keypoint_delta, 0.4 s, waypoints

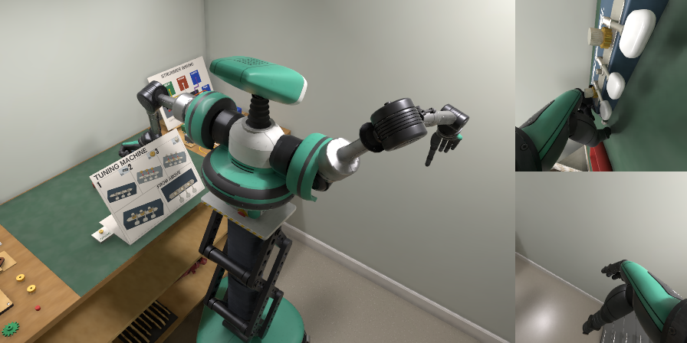R 621 674 967, 0 100 0, 60 0 80, 96, tips 15 -12 123, 21 106 124, 4 106 125, -13 107 122, -28 104 102. L -590 1079 1372, -41 71 -57, 81 0 -58, 12, tips 15 -28 125, 16 -66 126, 6 -43 74, -10 -40 66, -21 -39 60. Base. Camera 1092, 3 62 78, 100 -5 0

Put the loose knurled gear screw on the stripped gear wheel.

L500500500491500506507500494t500493500i500507500m500500500r500501500l500500500 B500500500
